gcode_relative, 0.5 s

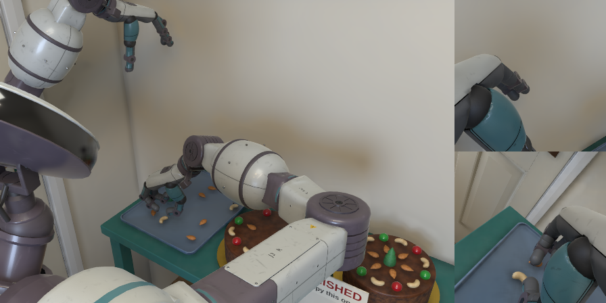R 662 232 883, -1 5 -100, -16 99 5, 9, tips 24 37 133, 26 79 135, 9 54 92. L 791 346 1288, 22 -1 -98, -97 12 -22, 119, tips 22 14 152, 30 -130 154, 6 -130 154. Camera -131 -520 1726, 71 48 -52, 55 -84 -2

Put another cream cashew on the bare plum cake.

T1 G91 G1 X0.0 Y5.2 Z-5.1 A0.1 B0.3 C0.6 S9.3
T2 G91 G1 X0.1 Y-0.1 Z0.0
